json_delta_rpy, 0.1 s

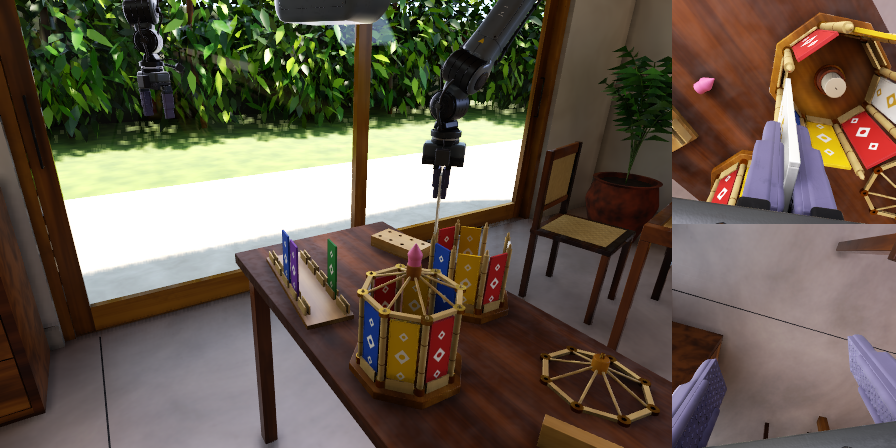R 311 -435 417, 0 0 -100, 0 100 0, 94. L 188 453 282, 0 0 -100, -26 97 0, 8. Base. Camera 1157 772 600, -78 -50 -38, -54 84 1

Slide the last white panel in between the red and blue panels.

{"left": {"position": {"x": 0.0, "y": 0.2, "z": -20.4}, "grip": 0.00}}
